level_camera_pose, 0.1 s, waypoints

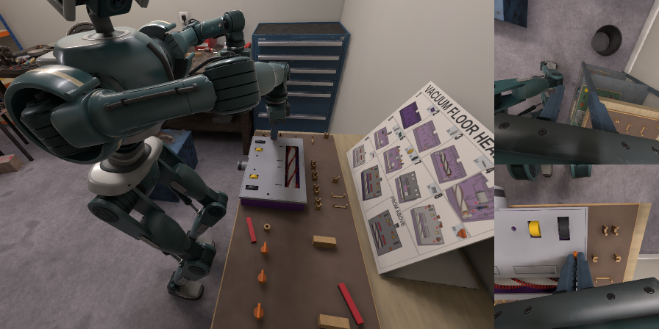R 76 434 640, 0 100 0, -6 0 100, 4. L -50 342 889, 0 100 1, 99 0 -14, 40. Base. Camera 507, -3 66 75, 100 4 0
R519609410500600500494500600004 L487585472500600501599500486040 B500500500

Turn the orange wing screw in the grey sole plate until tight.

R519608410501600500540500592028 L488585472500600500599500487040
